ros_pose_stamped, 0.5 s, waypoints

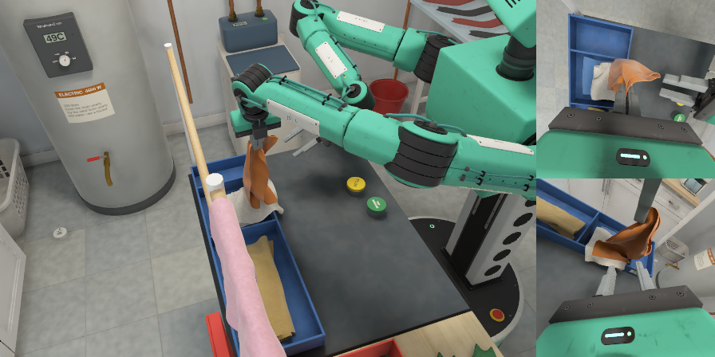R 550 -141 165, 85 -2 -53, 31 -80 52, 37. L 650 -128 212, -3 -22 -98, -100 0 3, 3. Base. Camera 828 675 923, -17 -68 -71, -96 29 -5
right_pose: {position: {x: 0.5504, y: -0.1412, z: 0.1652}, orientation: {x: 0.829, y: 0.274, z: 0.459, w: 0.162}}
right_gripper: {position: 0.0372}
left_pose: {position: {x: 0.6496, y: -0.1278, z: 0.2123}, orientation: {x: 0.702, y: -0.703, z: 0.065, w: 0.090}}
left_gripper: {position: 0.0027}
base: {forward: 0.0000, left: 0.0000, turn_left: 0.000}

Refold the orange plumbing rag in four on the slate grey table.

right_pose: {position: {x: 0.5632, y: -0.1604, z: 0.1935}, orientation: {x: 0.875, y: 0.043, z: 0.482, w: 0.030}}
left_pose: {position: {x: 0.6495, y: -0.1276, z: 0.2124}, orientation: {x: 0.702, y: -0.703, z: 0.065, w: 0.090}}
left_gripper: {position: 0.0029}
base: {forward: 0.0000, left: -0.0001, turn_left: 0.000}
